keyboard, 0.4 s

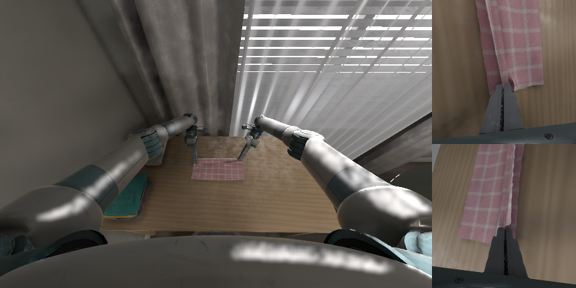R 156 804 455, -42 76 -49, 0 54 84, 2. L -131 807 447, 7 84 -54, 0 -54 -84, 2. Base. Head 0 54. Camera 1591, 0 82 58, 100 0 0

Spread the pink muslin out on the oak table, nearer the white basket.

R> d1 r23 s7 i3 j1 x1 L> r20 s5 i3 x2
